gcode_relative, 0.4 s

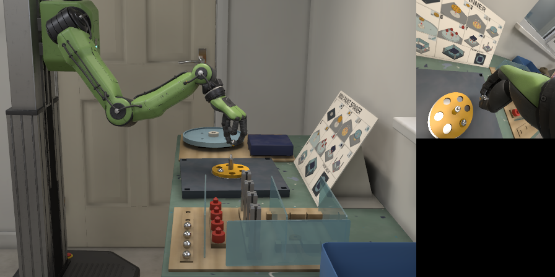R 619 -336 149, 0 0 -100, 84 -54 0, 13, tips 15 32 125, 24 60 125, 6 60 126, -10 42 58. Base. Camera 597 -2056 627, -3 96 -27, 100 4 1

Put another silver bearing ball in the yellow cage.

G91 G1 X21.5 Y55.3 Z-33.9 A0.0 B-0.1 C11.2 S0.0
